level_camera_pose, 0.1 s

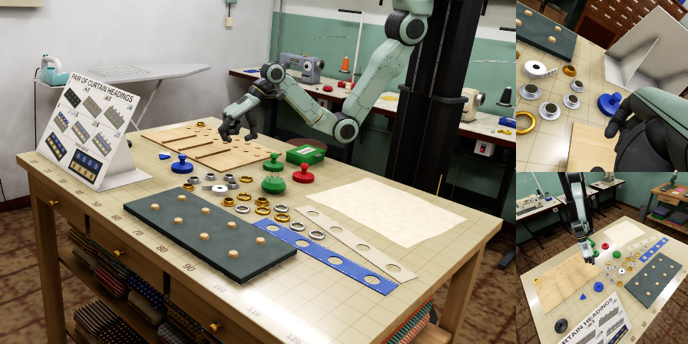R -31 509 1515, 1 100 -2, -91 1 -41, 27, tips 22 24 129, 22 89 130, 8 52 89, -13 48 80. Base. Camera 595, 3 37 93, 100 -7 0
R492627629501600498409501459027t500500500i500500500m500500500r500500500 B500500500

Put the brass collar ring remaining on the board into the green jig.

R487627641501600499407500462027t500500501
